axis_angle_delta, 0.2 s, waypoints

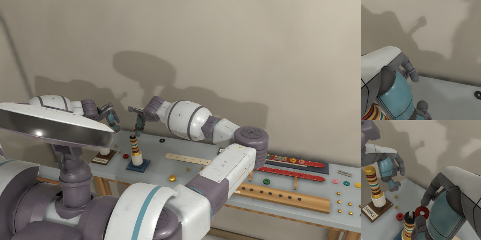R 753 183 1039, -13 41 -90, 94 33 1, 13, tips 25 34 134, 26 79 136, 9 56 79. L 845 336 982, 21 -37 -90, -86 -50 1, 28, tips 24 -24 133, 25 -92 135, 9 -54 92. Camera -344 -437 1934, 78 28 -57, 29 -95 -7

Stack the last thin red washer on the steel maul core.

right position: 0.0 0.1 0.0; rotation: 0.14 0.10 -0.98 0.8; gripper: 1.2; thumb: -0.1 0.1 -0.1; index: 0.0 -0.3 -0.1; middle: 0.0 -0.1 0.3
left position: 0.0 0.0 0.0; gripper: 2.9; thumb: 0.0 0.0 0.1; index: 0.0 0.0 0.0; middle: 0.0 0.0 0.0
